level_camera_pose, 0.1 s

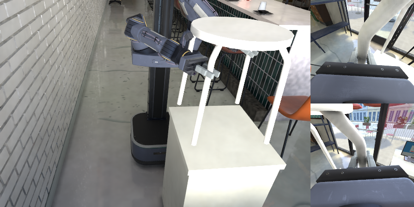R 223 344 757, 65 10 -75, -75 -9 -66, 24. L 487 371 1071, 67 34 -66, -72 9 -68, 24. Camera 1504, 3 53 85, 100 -5 0
R556586439565510425425491434024 L622593518567534434428509432024

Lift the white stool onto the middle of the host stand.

R560587437565510425426490434000 L624593518568534435429511431000
